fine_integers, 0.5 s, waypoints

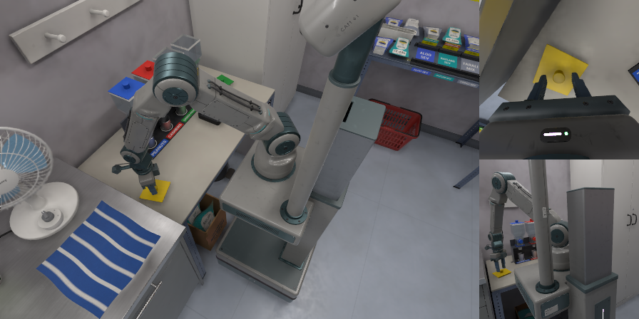R 454 250 43, 0 0 -100, 73 -69 0, 50. Base. Camera -95 572 940, 27 -53 -80, -89 -46 0
45362,24957,4263,28835,12420,-99,4994,0,0,0

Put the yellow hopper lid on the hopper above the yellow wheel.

45418,25059,2522,28857,12383,-31,4994,2,1,0
